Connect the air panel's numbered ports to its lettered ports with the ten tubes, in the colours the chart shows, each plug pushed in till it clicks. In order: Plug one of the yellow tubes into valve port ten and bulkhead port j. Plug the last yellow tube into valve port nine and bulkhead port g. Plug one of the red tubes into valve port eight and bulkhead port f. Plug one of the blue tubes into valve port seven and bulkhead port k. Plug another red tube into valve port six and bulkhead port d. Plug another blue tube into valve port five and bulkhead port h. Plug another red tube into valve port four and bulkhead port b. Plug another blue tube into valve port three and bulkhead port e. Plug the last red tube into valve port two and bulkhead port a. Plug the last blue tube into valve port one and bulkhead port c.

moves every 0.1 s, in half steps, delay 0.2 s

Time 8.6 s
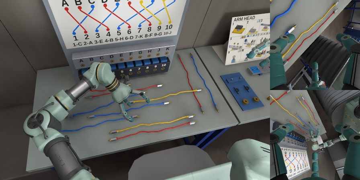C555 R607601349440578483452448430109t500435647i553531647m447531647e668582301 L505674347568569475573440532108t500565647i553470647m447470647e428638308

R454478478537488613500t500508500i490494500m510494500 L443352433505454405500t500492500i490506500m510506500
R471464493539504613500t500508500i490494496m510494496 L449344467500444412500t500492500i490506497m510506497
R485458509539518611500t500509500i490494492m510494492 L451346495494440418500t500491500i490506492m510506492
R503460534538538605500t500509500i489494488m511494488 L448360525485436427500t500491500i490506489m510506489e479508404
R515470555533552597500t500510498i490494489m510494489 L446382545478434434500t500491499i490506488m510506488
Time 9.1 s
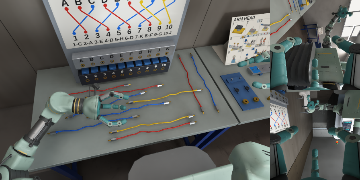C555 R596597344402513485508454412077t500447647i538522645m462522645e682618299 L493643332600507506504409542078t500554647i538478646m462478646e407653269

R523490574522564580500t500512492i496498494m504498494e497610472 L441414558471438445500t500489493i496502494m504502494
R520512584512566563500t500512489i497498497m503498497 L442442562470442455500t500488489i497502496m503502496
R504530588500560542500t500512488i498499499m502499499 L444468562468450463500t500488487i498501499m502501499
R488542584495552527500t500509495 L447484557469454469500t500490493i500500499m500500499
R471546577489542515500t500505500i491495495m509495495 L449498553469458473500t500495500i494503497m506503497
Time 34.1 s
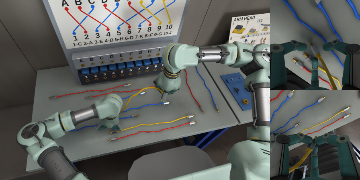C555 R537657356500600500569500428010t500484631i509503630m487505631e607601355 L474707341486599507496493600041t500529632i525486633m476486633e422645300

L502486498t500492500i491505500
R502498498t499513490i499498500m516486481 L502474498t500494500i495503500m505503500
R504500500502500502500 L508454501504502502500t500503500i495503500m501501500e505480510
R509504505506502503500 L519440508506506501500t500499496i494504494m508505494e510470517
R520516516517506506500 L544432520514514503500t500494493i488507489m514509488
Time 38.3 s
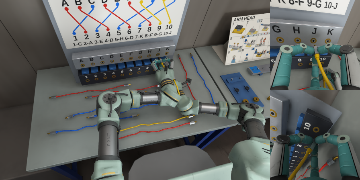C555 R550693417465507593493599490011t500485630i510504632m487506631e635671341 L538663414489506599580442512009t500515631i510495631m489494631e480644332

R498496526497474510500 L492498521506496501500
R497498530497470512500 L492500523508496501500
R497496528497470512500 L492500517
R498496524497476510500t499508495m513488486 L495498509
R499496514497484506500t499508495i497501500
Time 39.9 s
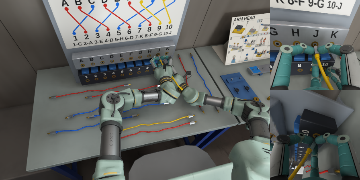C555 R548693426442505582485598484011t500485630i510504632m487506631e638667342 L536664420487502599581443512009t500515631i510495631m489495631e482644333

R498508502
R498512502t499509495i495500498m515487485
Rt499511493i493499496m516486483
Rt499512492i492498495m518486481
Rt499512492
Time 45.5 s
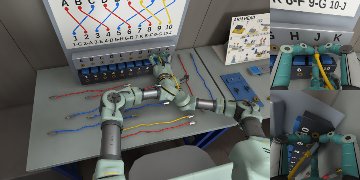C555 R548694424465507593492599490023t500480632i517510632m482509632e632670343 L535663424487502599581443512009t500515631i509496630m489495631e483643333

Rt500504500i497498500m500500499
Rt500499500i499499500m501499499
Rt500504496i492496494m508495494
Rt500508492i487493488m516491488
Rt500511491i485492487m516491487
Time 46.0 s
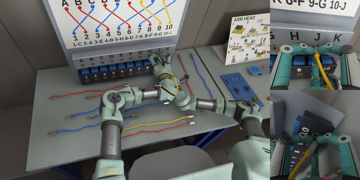C555 R548694424465507593492599490013t500486633i511506633m486508633e632670343 L535663424487502599581443512009t500515631i509496630m489495631e483643333

R498496500t500510493i487493490m514492489
R497496506
R495496513i487493490
R493496515 Li489508490m515510486
R495496515
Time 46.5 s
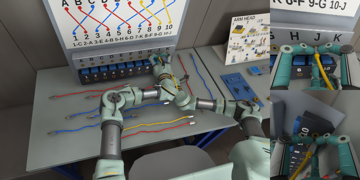C555 R548694425465507593492599490008t500487631i509505631m489507631e631670343 L535663424487502599581443512009t500515631i509496630m489495631e483643333

R495496511
hold
hold
R498496498
hold
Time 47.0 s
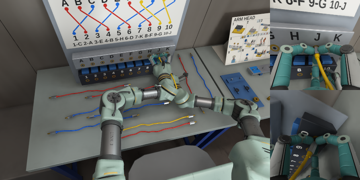C555 R547694428465507593492599490008t500487631i509505631m489507631e629669345 L535663424487502599581443512009t500515631i509496630m489495631e483643333

hold
R499496494t500509494i488493491m513492490
R501496488
R504496480 Lt500489493i489508491m516510486
R505496471
R505496467
R505494467
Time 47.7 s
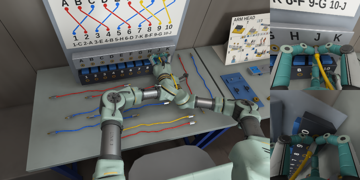C555 R548694426465507593492599490008t500487631i510505631m489507631e630669344 L535663424487502599581443512009t500515631i509496630m489495631e483643333

R502494474
R502494480
hold
hold
hold
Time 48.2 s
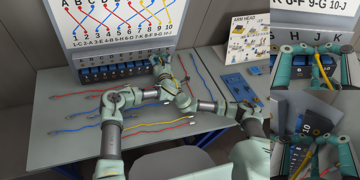C555 R549693420465507593492599490008t500487631i510505631m489507631e633671342 L535663424487502599581443512009t500515631i509496630m489495631e483643333

R499496508500490504500
R498496520499480508500
R499496530497472510500
R497496530497470510500
R498496520497478506500 Li490508492m516510485
hold
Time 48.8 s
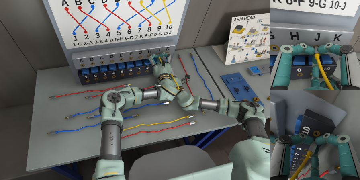C555 R548693423456506590489599488008t500487631i510505631m489507631e635668342 L535663424487502599581443512009t500515631i509496630m489495631e483643333

Rm512491490
hold
hold
R498496498
R498496500
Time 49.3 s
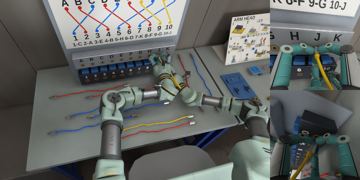C555 R548693426447506585488598486008t500487631i509505631m489506631e637667342 L535663424487502599581443512009t500515631i509496630m489495631e483643333

R496496504
R497496506
R497500506
R497506506
R496510504
R498510504
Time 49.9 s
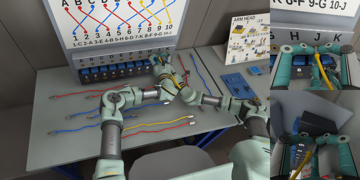C555 R548694428447506585488598486008t500487631i509505631m489506631e635667343 L535663424487502599581443512009t500515631i509496630m489495631e483643333

hold
hold
R498506502m514492489 Lt499489492i491508493
hold
hold
R496502502t500511493
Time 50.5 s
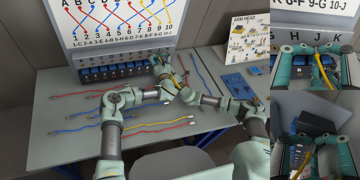C555 R547695428447505585488598487008t500486631i509503630m488505630e635668343 L535663424487502599581443512009t500515631i509496630m489495631e483643333

R496500504
R495496507
R495492507
R494488505t500509495i492496496m511493492
Rt500508496i494496497m510493493
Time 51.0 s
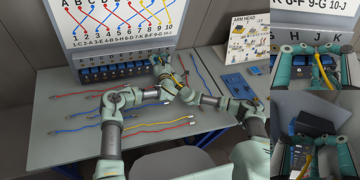C555 R547695429447506585488598486001t500489630i506502628m491504629e634668343 L535663424487502599581443512009t500515631i510496630m489495631e483643333

Rt500507497i495496498m509494494
Rt500505497i496496498m508494494
Ri497497499m507494495
R494490505t500503498i498497499m505495496
Rt500502499i499498500m503497498
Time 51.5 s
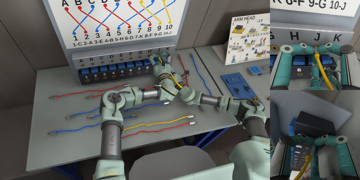C555 R547695429448506585488598485001t500490630i506503629m491504630e634667343 L535663424487502599581443512009t500515631i510496630m489495631e483643333

Rt500501500i500500499m501499500
Rt500499500i501501500m499500500
Rt500498500i502501500m498501499
Rt500496500i504502500m498501499
Rt500493501i508504501m496502499
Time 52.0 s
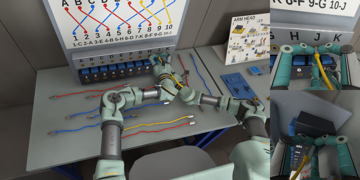C555 R547695429448506585488598485003t500490630i506503629m490505631e634667343 L535663424487502599581443512009t500515631i509496630m489495631e483643333

Rt500489502i513507503m492504501
Rt500488504i515508505m491505502
Rt500488505i516509507m492505502
Rt500490505i515507507m497502502
Rt500491505i513506507m501500501 Lt499488492i492507494m516511485
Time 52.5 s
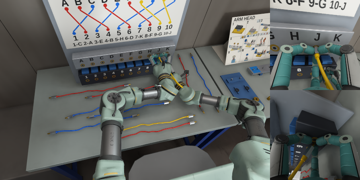C555 R547695429448506585488598485021t500481630i513508629m481510632e634667343 L535663424486502599581443512009t500515631i509496630m489495631e483643333

Rt500494504m501500500
R499492508502502500500t500500502i504502503m502499499
R498492504502506498500t500504500i500499501m504498497
R500492496502512496500t500506499i496497499m506496496
R501492486503518494500t500507498i495495498m507496496e489498507
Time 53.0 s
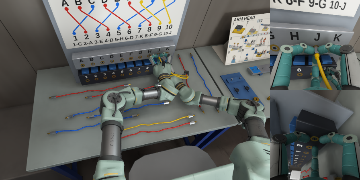C555 R547695428448506585488598486027t500478631i517511630m481511633e634668343 L535663424486502599581443512009t500515631i510496631m489495631e483643333

R502494476503522492500e488504505
R503494470503522490500t500496502i504502503m496502503e486512501
R502494474501520490500e486514499
R500494484i505503504
hold
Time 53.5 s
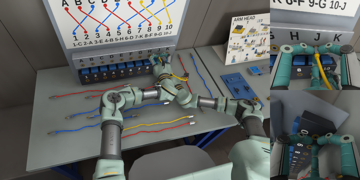C555 R548694425461506592491599490018t500483631i514508630m486508630e632669344 L535663424486502599581443512009t500515631i510496631m489495631e483643333

R500498496
hold
hold
hold
Rt500506500i494496500m506497500
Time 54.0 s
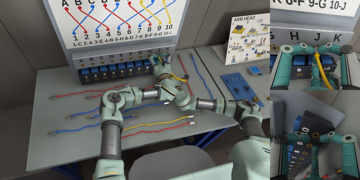C555 R548694424465507593493599490026t500479632i518510633m482510632e632670343 L535663424486502599581443512009t500515631i510496631m489495631e483643333

Ri491495500m509495500
Ri496497500m506497500
Rt500504500i495497500m504498500
Rt500503500m503499500
R498496496t500504500
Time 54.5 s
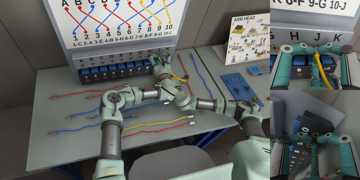C555 R548694424465507593493599490012t500485632i512507633m489507632e632670343 L535663424486502599581443512009t500515631i510496631m489495631e483643333

Rt500500499i498499498m502499499
Rt500503498i494497496m505497497
R498496498t500501500i499499499m501499499
R496496504t500503499i497498498m503498498
R497496508t500504498i495498497m505497497
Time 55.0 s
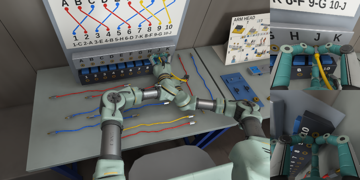C555 R548694424465507593493599490005t500488632i508505631m492505632e632670343 L535663424486502599581443512009t500515631i510496631m489495631e483643333

R495496513t500500501i502502502m498501502
R495496515i502502502
R495496515m498502502
R495496511
hold
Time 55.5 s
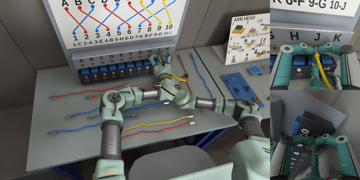C555 R547694427465507593493599490004t500490632i508505632m491505633e630669344 L535663424486502599581443512009t500515631i510496631m489495631e483643333

hold
hold
Lt499491494i494505496m513510488
Lt500496498i498502499m505504496
Lt500501500i501500500m499500500
Lt500502500i502499500m498499500
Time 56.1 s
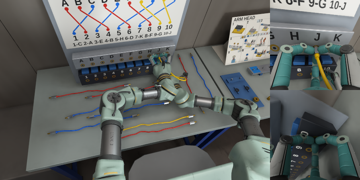C555 R547694428465507593493599490005t500489632i509505632m491505633e629669345 L535663424486502599581443512009t500515631i510496631m489495631e483643333

Lt500503500i503498500m497498500
Lt500504500i504498500m497498500
Lt500505500i506496501m495496500
Lt500502501i506496502m496496501
hold
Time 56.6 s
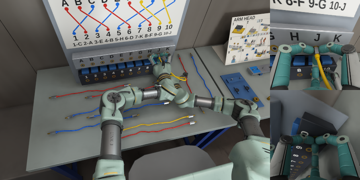C555 R547694428465507593493599490005t500489632i509505632m491505633e629669345 L535663424487502599581443512016t500519632i512495631m486494631e483643333

Li502497501
hold
hold
hold
L502496496496504498500
L504494496492506497500
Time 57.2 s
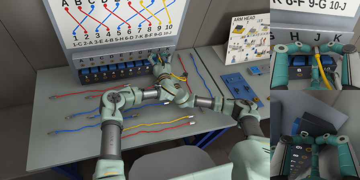C555 R547694428465507593493599490005t500489632i509505632m491505633e629669345 L535663424487502599581443512025t500521633i518489633m482490632e483643333

hold
L502494496
L500496496500502500500
L500496496
hold
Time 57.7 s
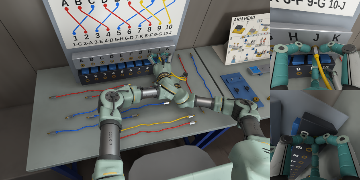C555 R547694428465507593493599490005t500489632i509505632m491505633e629669345 L536663424489506599580442512025t500521633i518489633m482490632e482641333

Lt500496500i497502500m503501500
Lt500495500i491505500m509505500
Lt500495500i496503500
Lt500496500i496503500m504502500
Lt500496500i497502500m499500500
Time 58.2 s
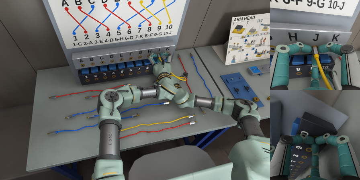C555 R547694428465507593493599490005t500489632i509505632m491505633e629669345 L536663423490506599581442511016t500517633i514492633m486492633e481641333

Lt500501500i499500500m501501499
Lt500497497i493504495m509505494
Lt500493494i489507490m515509489
Lt500493496i491505493m512507492
R500496496 L501496492t500493496i490505493m512506492
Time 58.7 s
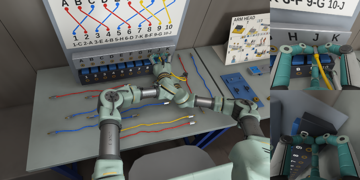C555 R547694428465507593493599490005t500489632i509505632m491505633e629669345 L536663424490506599581442512010t500515632i510494632m488493633e481641333

L503496486m511506492
L504496480t500493495
L505496473i489506491m513507490
L507496467t500492494
L509496463m513508489
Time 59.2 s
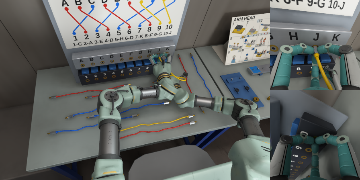C555 R547694428465507593493599490005t500489632i509505632m491505633e630669345 L536663423490506599581442512009t500514632i510494632m489494633e481641333

L510496459m512508490
L508496459t500493495i490506492m511507491
L507496469t500493496i491505494m511507492
Lt500495498i495502498m507504496
Lt500496498i497501499m506503497
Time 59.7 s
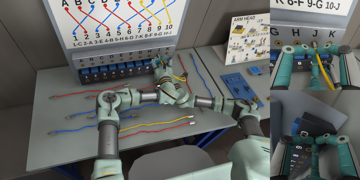C555 R547694428465507593493599490005t500489632i509505632m491505633e630669345 L537663417490506599581442512002t500512631i506497629m492496631e479643333

Lt500497499i498501500m505503498
Lt500499499i500500501m502501499
Lt500499499m502501500
Li501500501
L498498498t500498499i501499501
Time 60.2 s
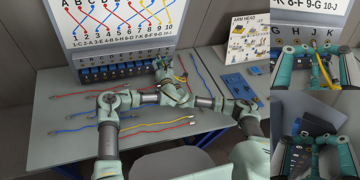C555 R547694428465507593493599490005t500489632i509505632m491505633e630669345 L538663415490506599581442511002t500512633i506497631m493496632e479644332

L498498498t500498499m502501500
hold
Lm501501500
hold
Lt500499499
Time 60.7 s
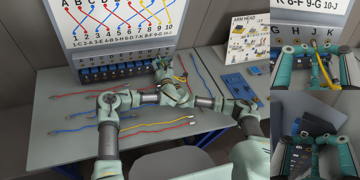C555 R547694428465507593493599490005t500489632i509505632m491505633e630669345 L538663415490506599581442512004t500513633i507496631m492495632e479644332

Li501499501
Lt500500499i502499501m500501500
Lt500506500i508495502m493497501
Lt500513499i514491501m486492501
Lt500515500i516491500m484490500
hold
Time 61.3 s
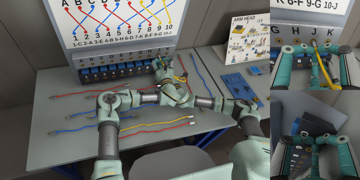C555 R547694428465507593493599490005t500489632i509505632m491505633e629669345 L538663415490506599581442512007t500515633i509495632m491495632e479644332

Li507496500m493496500
hold
Lt500500499
L498496500
L497496508e508488503
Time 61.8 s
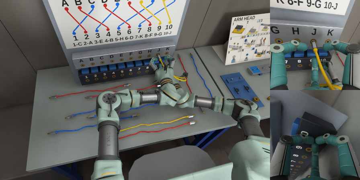C555 R547694428465507593493599490005t500489632i509505632m491505633e629669345 L538663415490506599581442511042t500530633i525486633m475486633e479644332

L494496517
L491496527
L489498531
L491498527
L492496519
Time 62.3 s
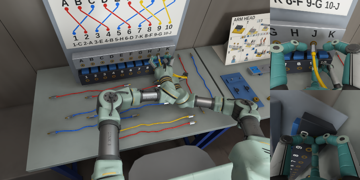C555 R547694428465507593493599490005t500489632i509505632m491505633e630669345 L537663420490506599581442511042t500529632i525485633m475486633e481641333

L495496509
hold
hold
hold
hold
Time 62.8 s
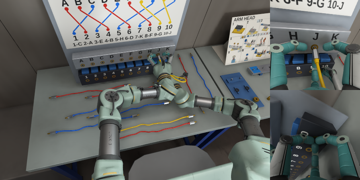C555 R547694428465507593493599490005t500489632i509505632m491505633e630669345 L536663423490506599581442512042t500529632i525485633m475486633e481641333

hold
L500496496
L499496494
hold
L499496494
hold
